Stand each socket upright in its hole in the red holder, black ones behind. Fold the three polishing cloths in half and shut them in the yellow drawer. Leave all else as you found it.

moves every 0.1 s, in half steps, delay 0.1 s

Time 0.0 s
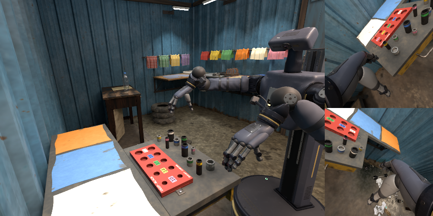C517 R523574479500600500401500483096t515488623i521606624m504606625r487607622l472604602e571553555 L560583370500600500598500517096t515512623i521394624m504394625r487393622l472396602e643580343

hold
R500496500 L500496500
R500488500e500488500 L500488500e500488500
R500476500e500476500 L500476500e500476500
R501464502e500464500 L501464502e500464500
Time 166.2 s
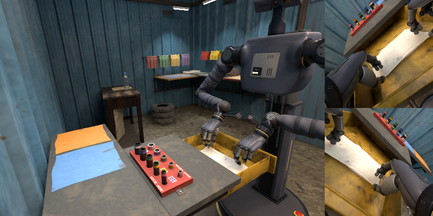C517 R558617458487599492423485438023t515528625i524566626m506566625r490540566l479539560e568570558 L584617419487599499593512535023t515472624i523435625m506434625r490460566l478460559e667567367

R490464495506500492500 L490464495504500492500e476486485
R489458493506500492500 L487458494505500490500
R492472494504500494500 L492470496
R497490497
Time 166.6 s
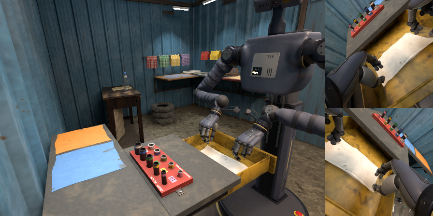C517 R556609457493600495422491438023t515528625i524566626m507566625r490540566l479539560e565569555 L582610418493600502593506536023t515472624i523435625m506434625r490460566l478460559e663564365

hold
L500500500
R498498501t500497500i500503500m500503500 L497498499t500504500i500495500m500496500
R491482497501500496500t500489500i500511500m500512500e482492491 L490482495503500495500t500512500i500487500m500488500
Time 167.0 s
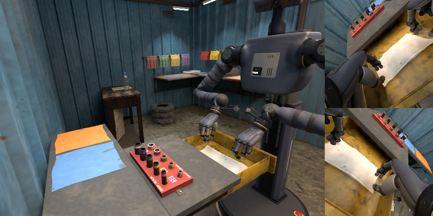C517 R556609457494600496422492438023t515528625i524566626m507566625r490540566l479539560e564569554 L582609418493600503593506536023t515472624i523435625m506434625r490460566l478460559e662564364

R482462489504500492500t500487500i500513500m500513500e470488480 L482462489504500492500t500513500i500487500m500487500
R471448482e465488472 L471448482
R461440477501500497500 L461442477501500497500
R453436474501500497500 L453436474
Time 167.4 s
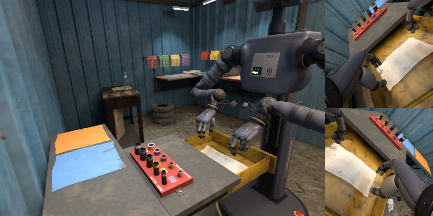C517 R552600454497600497422496438048t515515625i524579626m507579625r490540566l479539560e559567551 L578601416497600504593502536048t515485624i524422626m506421626r490460566l478460559e658562362

R446434470 L446434472501500497500
R435440471502498499500 L438440472
R426448474502496499500 L428448474e437476496
R416458477500496500500 L419458479497496499500e429478503
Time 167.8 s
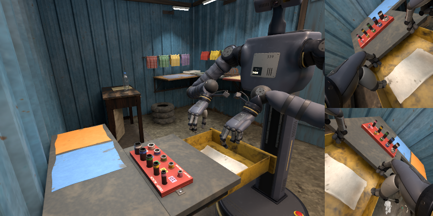C517 R539587448498600498423498437049t515515625i524579626m507579625r490540566l479539560e550564543 L565588410498600505593500536050t515486624i524421625m506421626r490460566l478460559e648557360

R408466483500494500500 L412466483
R404472484500492500500 L409472486498496501500
R404476484498492501500 L408474484498494501500
R404476484498494501500 L410474484496494501500
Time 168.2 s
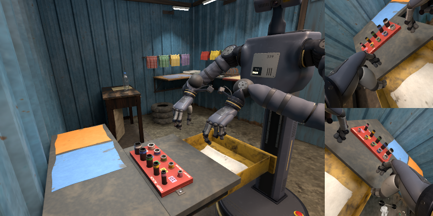C517 R520580444499600499426498433049t515515625i524579626m507579625r490540566l479539560e543557539 L547581406499600504592500538050t515486624i524421625m506421626r490460566l478460559e632553362

R402476484500494500500 L411474486496494501500
R404474484500492500500 L409474486
R404474484498492501500 L408474484498496501500e435466526
R406476483498494501500 L410476484496494501500
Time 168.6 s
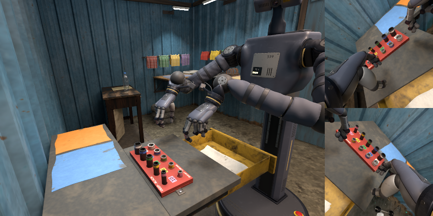C517 R499575441499600499430499429049t515515625i524579626m507579625r490540566l479539560e537551534 L527576403499600502591500542050t515486624i524421625m506421626r490460566l478460559e618549368

R410478484501494502500 L415476486496494501500
R422480488501494502500e478468467 L428480488
R437482489e482470472 L442482490499496503500
R458488493498498501500 L459488493
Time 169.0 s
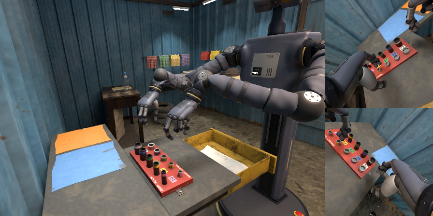C517 R481571438500600499433499426049t515515625i524579626m507579625r490540566l479539560e532544526 L510571400499600500589500545050t515486624i524421625m506421626r490460566l478460559e605542375

R477494495 L475492496
R489496499 L491498497498500501500
R497498499501500502500
hold
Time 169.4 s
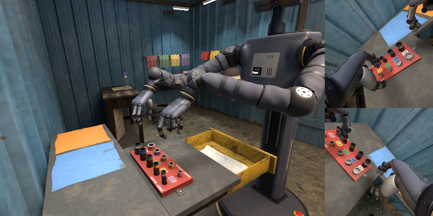C517 R476569437500600498433498425049t515515625i524579626m507579625r490540566l479539560e531542523 L505570399499600500589501546050t515486624i524421625m506421626r490460566l478460559e601539378

hold
hold
B507500498
B518500494
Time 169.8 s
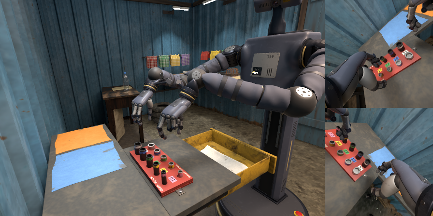C517 R476569437499600498433498425049t515515625i524579626m507579625r490540566l479539560e531542523 L505570399499600499589502546050t515486624i524421625m506421626r490460566l478460559e601539378

B532500489
B543499485
R493506498 B552499482
B558499481
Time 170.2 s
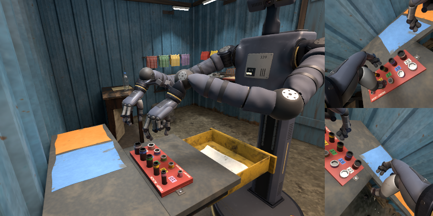C517 R462569436499600499431498428049t515515625i524579626m507579625r490540566l479539560e522542521 L490570397498600499591502542050t515486624i524421625m506421626r490460566l478460559e587539374

B562499481
R500500500 L501498502 B563499479
L498500501 B560499480
B554499482
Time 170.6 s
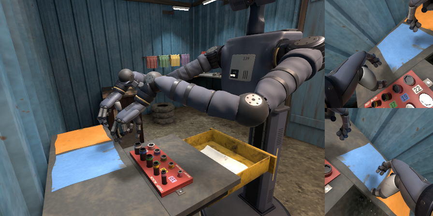C517 R436569434499600499427498432049t515515625i524579626m507579625r490540566l479539560e502542516 L462570394498600500593502537050t515486624i524421625m506421626r490460566l478460559e559539365

L503498501 B546499485
B535499488
B522500493
B509500498
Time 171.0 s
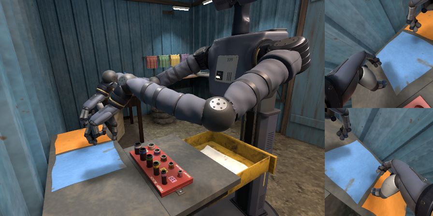C517 R418570435499600499424499435049t515515625i524579626m507579625r490540566l479539560e486542513 L442570394499600500594501533050t515486624i524421625m506421626r490460566l478460559e536539360

hold
hold
hold
hold
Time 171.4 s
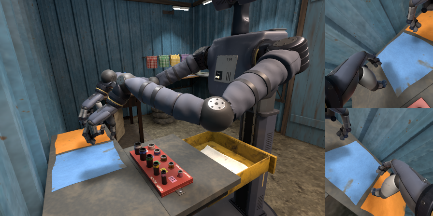C517 R418569435499600499424498435049t515515625i524579626m507579625r490540566l479539560e484542513 L442569393498600500594502533050t515486624i524421625m506421626r490460566l478460559e533539360

hold
hold
hold
hold
